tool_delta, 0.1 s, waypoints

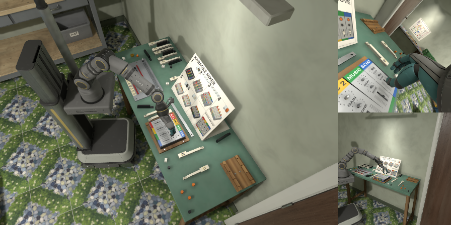R 20 1140 563, 6 99 -11, 43 -13 -90, 23, tips 13 24 103, 20 59 105, 5 59 104. Base. Camera 1247, 1 86 51, 100 -1 0

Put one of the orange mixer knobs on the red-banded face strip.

R508404484500499500504t499495501i501500500m501500501 B500500500
